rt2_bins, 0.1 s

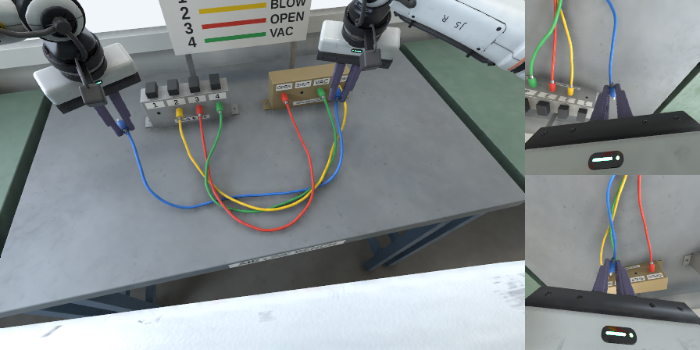R 585 -236 110, 23 -8 -97, 33 94 0, 14. L 544 237 108, 20 14 -97, -53 85 1, 14. Base. Head -7 57. Camera 139 -8 500, 54 -6 -84, -12 -99 0

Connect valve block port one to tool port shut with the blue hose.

0 132 136 124 128 127 141 255 133 121 124 128 128 114 254 128 128 128 128 128
